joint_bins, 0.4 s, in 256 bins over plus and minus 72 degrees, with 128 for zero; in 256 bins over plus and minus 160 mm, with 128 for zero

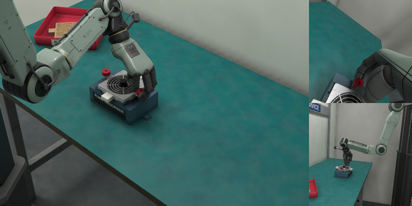R joints 19 9 94 -38 -111 97, 436 -252 98, 0 -1 -100, -61 -79 1, 16, tips 15 39 147, 32 74 149, 9 75 149, -13 51 68. Torso joints 834. Base. Camera -693 -530 992, 76 16 -63, 21 -98 1

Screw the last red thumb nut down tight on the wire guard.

128 128 128 128 128 128 39 119 100 140 131 141 133 129 143 134 128 128 128 128 128 128 128
